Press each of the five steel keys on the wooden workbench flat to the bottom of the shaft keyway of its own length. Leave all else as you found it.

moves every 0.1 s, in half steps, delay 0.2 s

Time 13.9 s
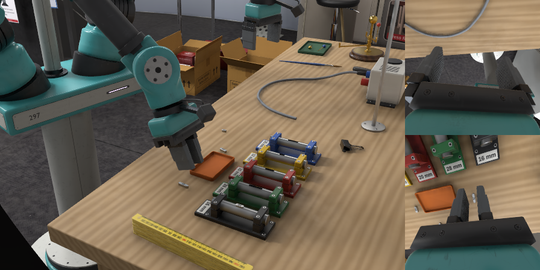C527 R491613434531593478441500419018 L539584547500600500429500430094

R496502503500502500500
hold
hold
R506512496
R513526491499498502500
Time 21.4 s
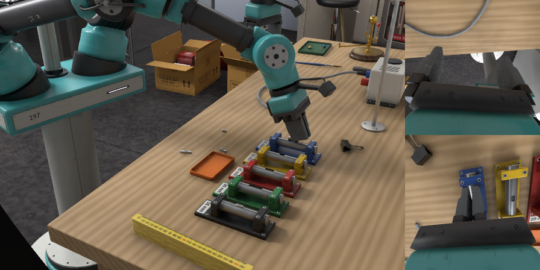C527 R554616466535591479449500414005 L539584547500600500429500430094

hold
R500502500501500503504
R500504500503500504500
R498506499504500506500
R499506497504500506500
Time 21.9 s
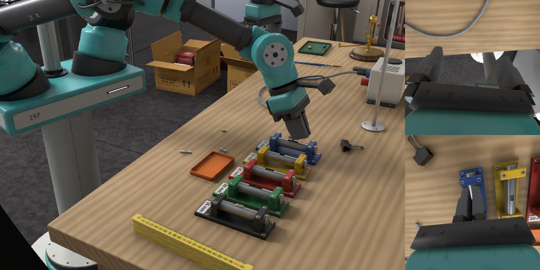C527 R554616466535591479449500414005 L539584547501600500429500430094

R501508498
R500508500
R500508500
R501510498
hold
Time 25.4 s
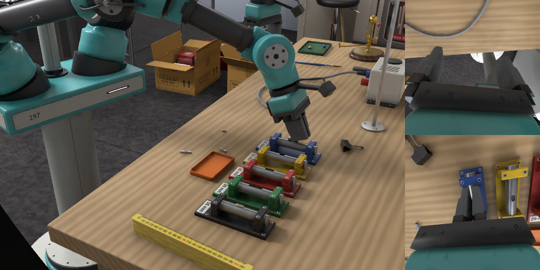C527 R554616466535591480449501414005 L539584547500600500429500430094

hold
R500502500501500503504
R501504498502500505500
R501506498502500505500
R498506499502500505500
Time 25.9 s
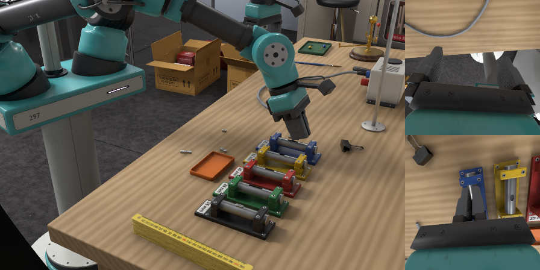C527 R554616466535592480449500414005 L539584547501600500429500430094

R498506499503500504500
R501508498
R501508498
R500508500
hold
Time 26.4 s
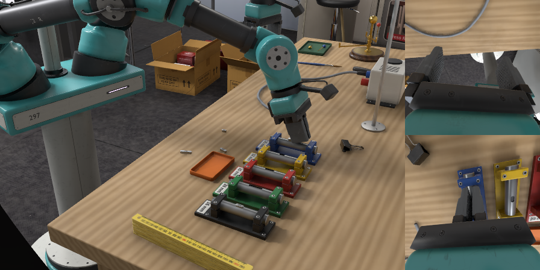C527 R554617466532593482449500414005 L539584547501600500429500430094

hold
R503500499487500494490
R503492499477498489500
R501494503484498492500
R501500503
R502504501
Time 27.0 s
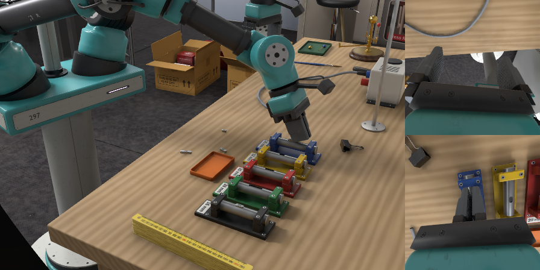C527 R554616465536589472450494414005 L539584547500600500429500430094

R500502500
R501502503
hold
R501504503
R501502503501500498500
R498502504
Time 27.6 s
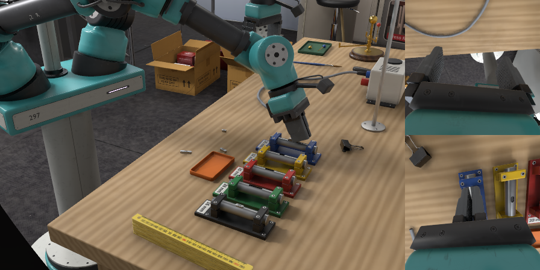C527 R554617466536589472450493414005 L539584547501600500429500430094

R496502505504500497500
R496500505505498498500
R494502504508500502500
R497502501510502507500
R497504501512500512500
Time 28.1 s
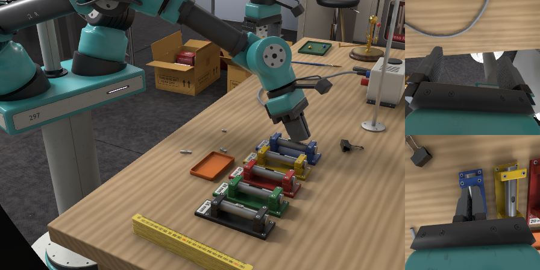C527 R554617466538589474450496414005 L539584547501600500429500430094

R500506500510500512500
R500506500509500509500
R500508500506500505500
R500508500
hold
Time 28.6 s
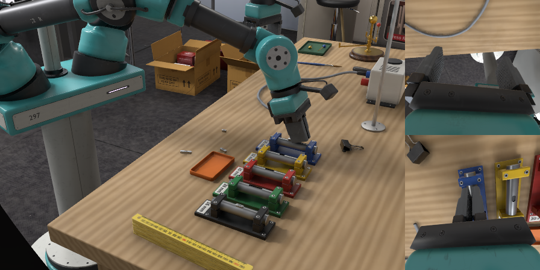C527 R554618466531593482450500414005 L539584547501600500429500430094

hold
R500502500497500496500
R500496500495500493500
R501490498495500491500
R503486499495500491500
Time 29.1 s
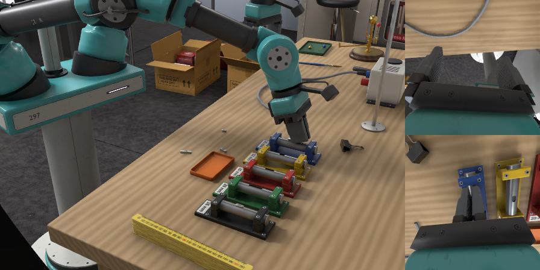C527 R554618466531593482450500414005 L539584547501600500429500430094

R500490500
R500496500
hold
R500500500
R500502500500500500504
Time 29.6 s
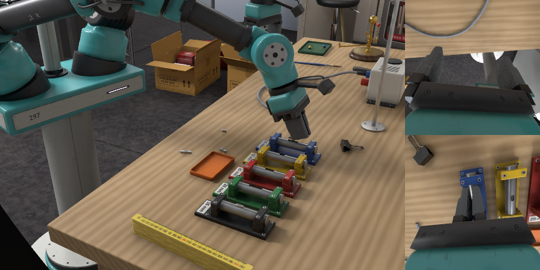C527 R554615466536591479449500414005 L539584547500600500429500430094

R500502500501500503500
R498504499502500505500
R498506499504500506500
R498506499504500506500
R500506500
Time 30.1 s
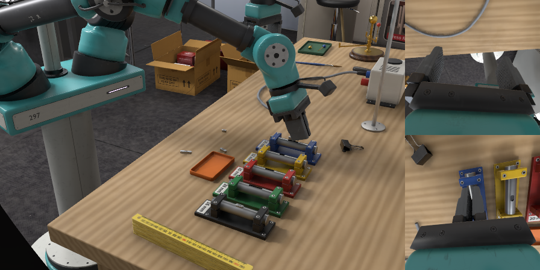C527 R554616466533592481449500414005 L539584547501600500429500430094

R501508498
R501508498
R501508498
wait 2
R502500496487500494490
R504492497477500489500
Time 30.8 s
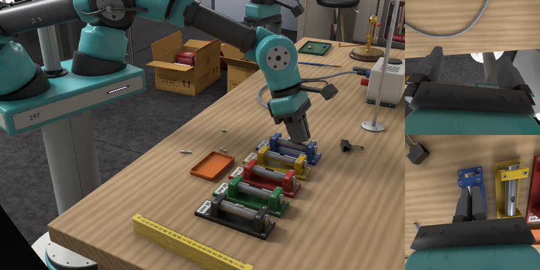C527 R554617466532593482449500414005 L539584547501600500429500430094

R502492501484498492500
R501500503
R500504500
R500504500
R501502503
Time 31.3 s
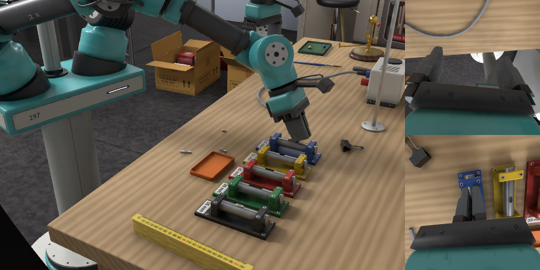C527 R554617466536589472450493414005 L539584547500600500429500430094

hold
R500502504
R500502504501500498500
R498502504
R496502503504500497500
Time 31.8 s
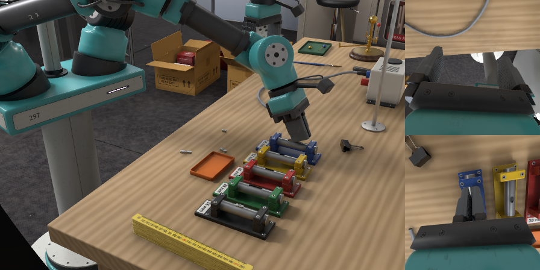C527 R554617466536589472450493414005 L539584547501600500429500430094

R495502502507500499500
R495502502508500502500
R498502499507502508500
R498504499510502512500
R500504500510500512500
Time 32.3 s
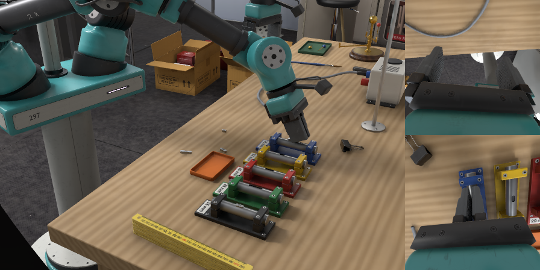C527 R554617466537590476450498414005 L539584547501600500429500430094

R500506500509500509500
R500506500
R500506500
hold
R500506500502500501500
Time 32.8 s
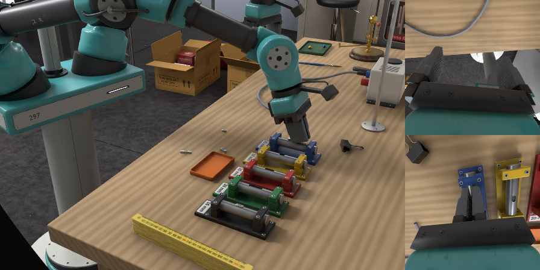C527 R554618466531594482449500414005 L539584547501600500429500430094

hold
hold
R500504500
R500502500500500500510
R500500500500500500508
hold
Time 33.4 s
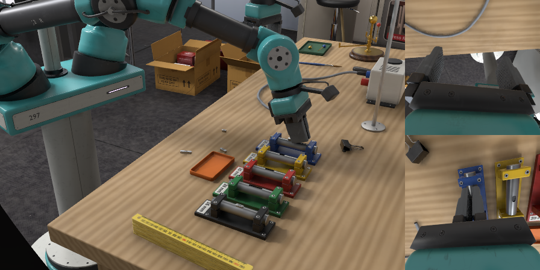C527 R554618466530594483449501414005 L539584547501600500429500430094

hold
hold
R498494499
R501490498
R506490496
R509494495
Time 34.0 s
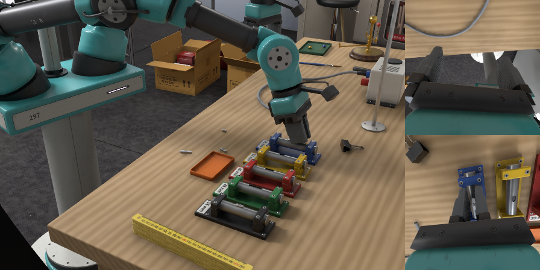C527 R554617466530594483449501414013 L539584547501600500429500430094

hold
hold
R500500500
R500500500500500500487
hold
hold
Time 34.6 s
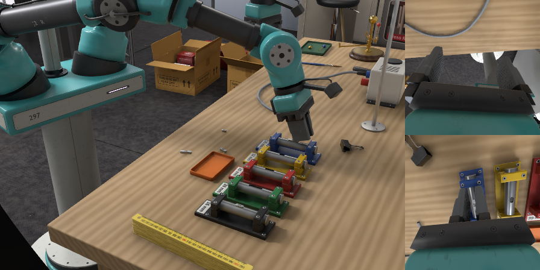C527 R555616465530594483449501414013 L539584547501600500429500430094

hold
R500502500
R500506500
R501508498
hold
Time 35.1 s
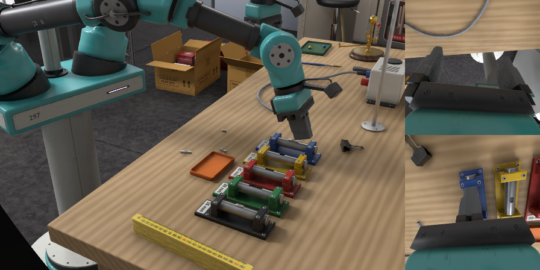C527 R555616465530594483449501414000 L539584547501600500429500430094

hold
hold
R500500500
R500502500
R500506500
R500510500
R500512500
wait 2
R500494500
R499480502
R495478506
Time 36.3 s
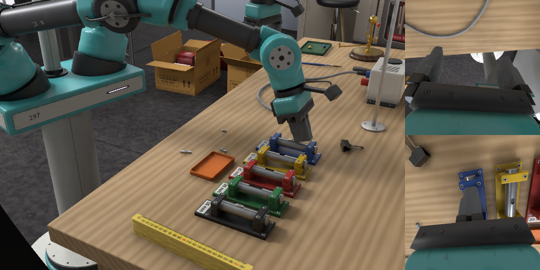C527 R555617465530594483449501414000 L539584547501600500429500430094

R485488513
R471494524499498502500
R457492533499496502500
R441492543502496501500
R431494551502496501518
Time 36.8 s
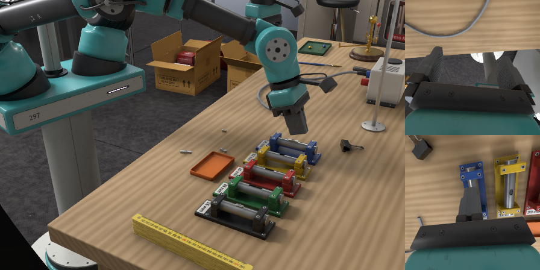C527 R551614468530594483450500413000 L539584547500600500429500430094

R423496558501494503500
R418500562501494503500
R415504565503494504500
R415506565503494504500
R423506558501494503500
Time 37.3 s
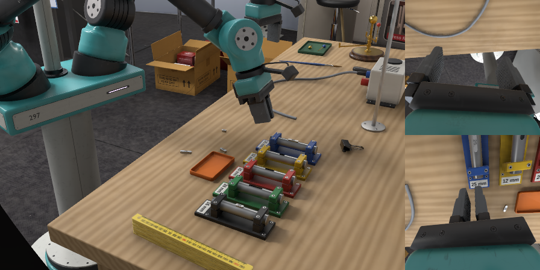C527 R532612482530594484454500411016 L539584547500600500429500430094

R436506549501494503500
R453506537
R472504522502498501500
R487502509
hold
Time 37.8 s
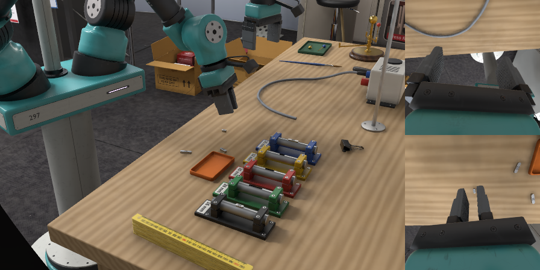C527 R513613497528595487458500409018 L539584547500600500429500430094

hold
R504512495
R510528494498500499500
R515542492497500496500
R518548491498500495500
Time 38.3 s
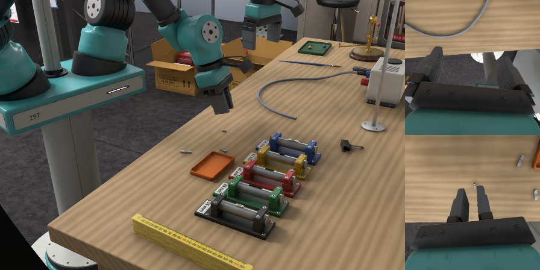C527 R512614498528595487459500409018 L539584547501600500429500430094

R512542493
R504530495
R501520498
R500514500
R500506500
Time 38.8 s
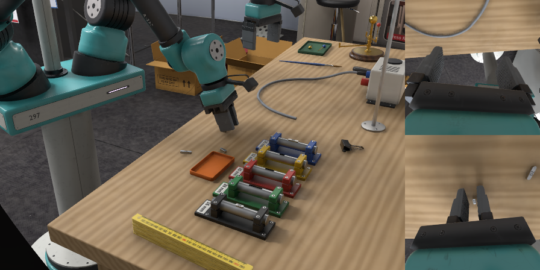C527 R515625496531594486459500409018 L539584547501600500429500430094

hold
hold
R501500498
R503496499498500499497
hold
R500496500500500500500
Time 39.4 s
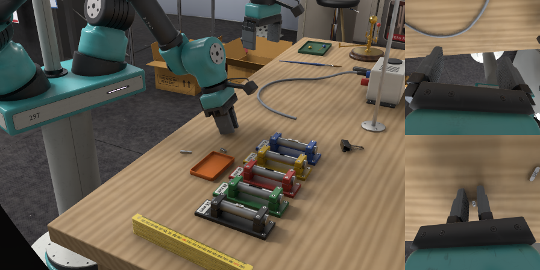C527 R515626496531594486459500409018 L539584547501600500429500430094

hold
R500500500500500500485
hold
R500500500
hold
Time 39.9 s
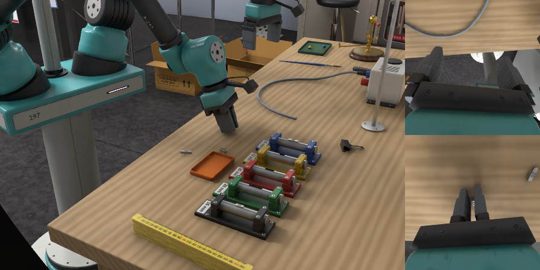C527 R515626496531594486459500409006 L539584547501600500429500430094

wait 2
R504494493
R509486487498502499500
R515476474
R523466462497502496500
R531460451495504496500
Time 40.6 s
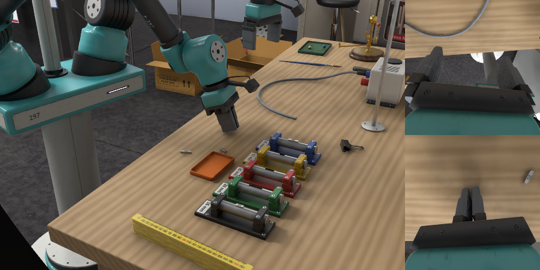C527 R516624495531594485458500409005 L539584547501600500429500430094

R538460441495506497500
R543468430493506496500
R549478422492506494500
R554488413492506494500
R556496407492506494500
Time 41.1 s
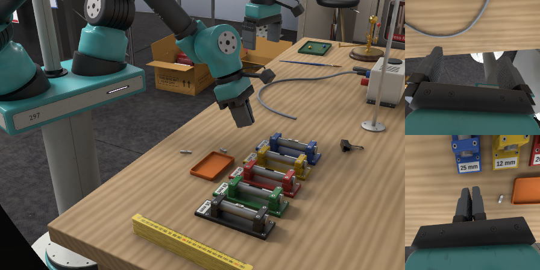C527 R525615480533592480455497411005 L539584547501600500429500430094

R553498415492506494500
R544498428494506495500
R532500449495504497500
R522500468496502498500
R511500486496502498500
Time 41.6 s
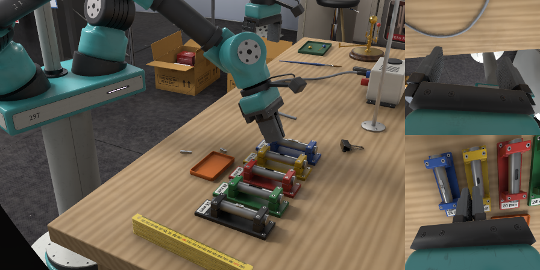C527 R539613457537589473450495414005 L539584547501600500429500430094

R503500495
hold
hold
R506504496
R511510492500498500500
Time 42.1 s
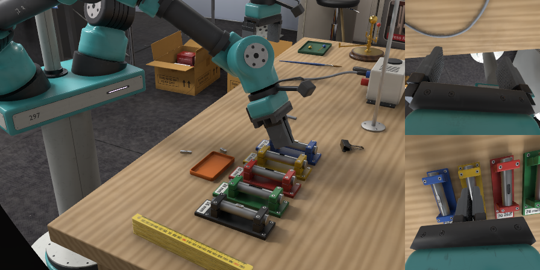C527 R542613453537588470448493415005 L539584547501600500429500430094

R513512491
R513510491500498500500
R507508495
R502506496
R500504500
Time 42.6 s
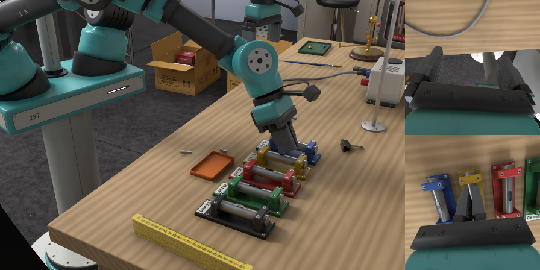C527 R545615451537588471450493414005 L539584547501600500429500430094

R502504501
R501504503
R501502503
R500502504
R500502504501500498500
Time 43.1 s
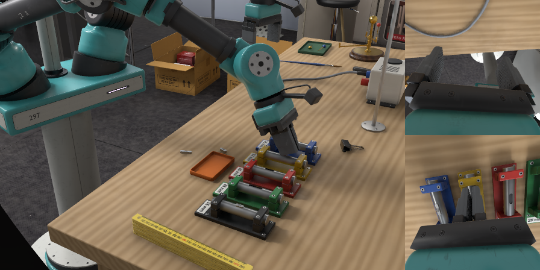C527 R545616451537588471450493414005 L539584547501600500429500430094

R499502502
R497502501505500498500
R495502502506500501500
R496502500507500504500
R499504497511500510500
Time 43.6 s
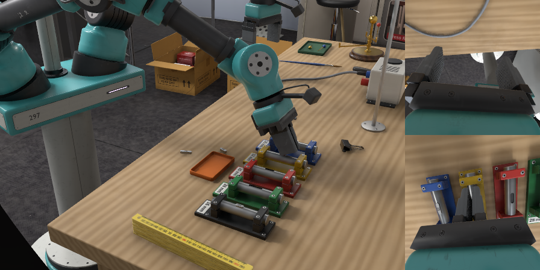C527 R545617451539588472450495414005 L539584547501600500429500430094

R502504496514502516500
R502506496514502518500
R501504498513502515500
R501506498506500510500
R501506498
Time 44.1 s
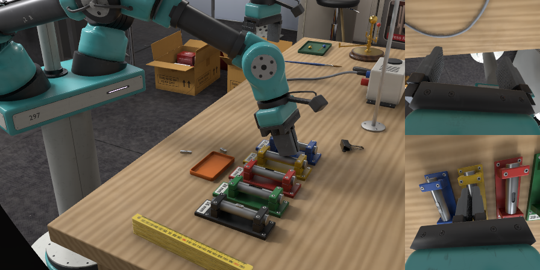C527 R545617451529594482449499414005 L539584547501600500429500430094

hold
hold
R499502497
R498500499500500500510
R498500499500500500508
hold
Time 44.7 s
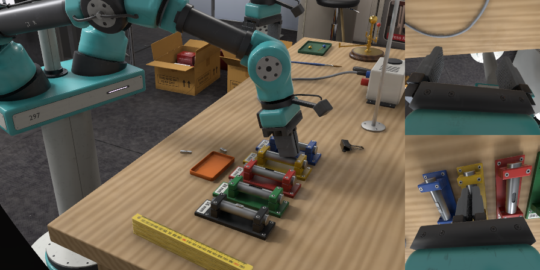C527 R545618451525596485449500414005 L539584547501600500429500430094

hold
hold
R502494501
R502490501
R503490499
R504494495
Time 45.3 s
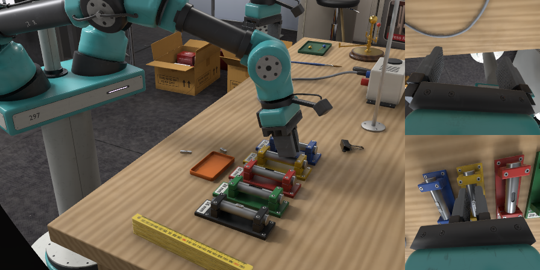C527 R545617451525596485449500414013 L539584547501600500429500430094

R504496497
hold
hold
R500502500500500500487
hold
R500500500
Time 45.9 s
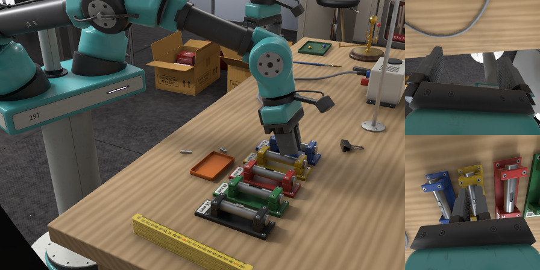C527 R545616451525596485449500414013 L539584547501600500429500430094

hold
R500502500
R500508500
R500512500
R500514500
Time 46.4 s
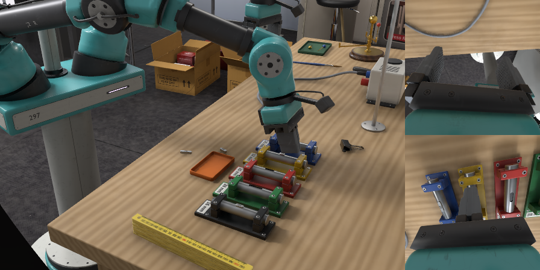C527 R545616451525596485449500414000 L539584547501600500429500430094

R500512500
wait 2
R500494500
R500478500
R494476504500502500500
R484488510500504500500
